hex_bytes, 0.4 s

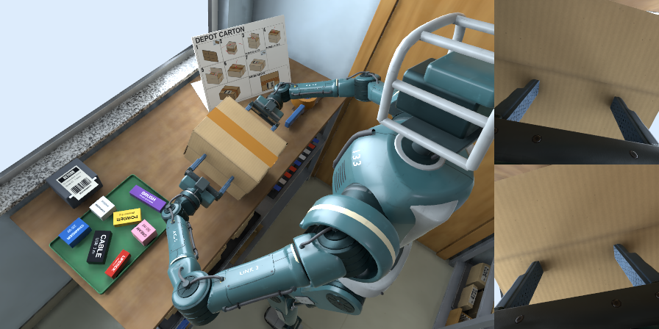R 94 881 760, -56 9 -83, 81 30 -51, 101. L -22 880 582, 52 7 85, -81 -30 51, 101. Base. Camera 1038, 7 82 57, 100 -9 0

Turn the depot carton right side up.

6E677581086576D2811646EC8997CC7C6762D9514B800800800
